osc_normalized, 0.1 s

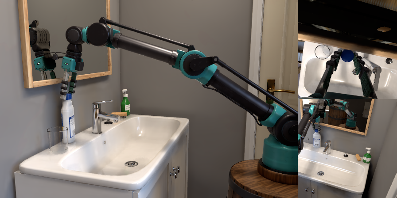R 728 709 1054, 17 17 -97, 71 -71 0, 39. Camera -488 933 1228, 88 -45 -16, -45 -89 0

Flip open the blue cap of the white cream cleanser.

[0.000, 0.001, 0.006, 0.000, 0.000, 0.000, 0.51]
